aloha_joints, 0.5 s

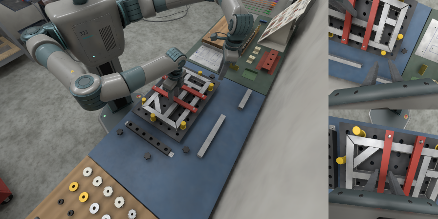R joints 92 -5 -92 84 -88 88 -109, 535 169 80, 0 0 -100, -31 95 0, 37. L joints 113 56 -109 94 102 -89 80, 616 411 168, 0 0 -100, -70 71 0, 37. Torso joints 671. Base. Camera 913 -157 755, -44 30 -85, 60 80 -2
[1.966, 0.981, -1.904, 1.635, 1.787, -1.555, 1.392, 0.29, 1.610, -0.087, -1.605, 1.474, -1.530, 1.533, -1.898, 0.29, 0.671, 0.000, 0.000, 0.000]

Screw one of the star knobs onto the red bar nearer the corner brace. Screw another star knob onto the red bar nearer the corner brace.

[1.934, 0.867, -1.879, 1.594, 1.802, -1.538, 1.462, 0.29, 1.684, -0.070, -1.548, 1.489, -1.468, 1.589, -1.883, 0.29, 0.671, 0.000, 0.000, 0.000]
